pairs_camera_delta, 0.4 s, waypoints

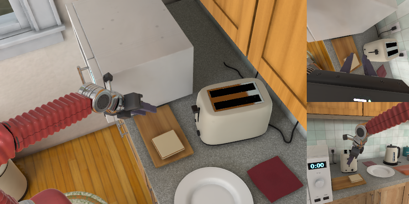R -19 31 1246, 56 16 81, 82 -21 -53, 36. Camera 2110, -7 -61 -79

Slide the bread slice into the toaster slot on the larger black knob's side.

position x=+13 y=+20 z=+79 rotation rx=+17.7 ry=-8.7 rz=+19.0
